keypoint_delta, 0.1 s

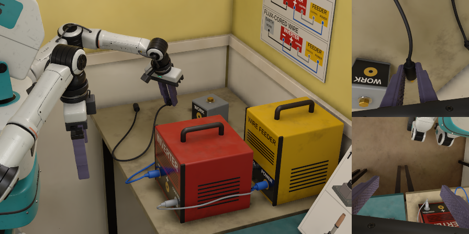R -221 738 1185, 3 99 10, -15 -10 98, 128. L -18 964 1928, 17 92 35, -86 -4 51, 21. Base. Camera 1066, 0 47 88, 100 0 0

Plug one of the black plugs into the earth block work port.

R500500500 L522518466540505471497502485 B500500500
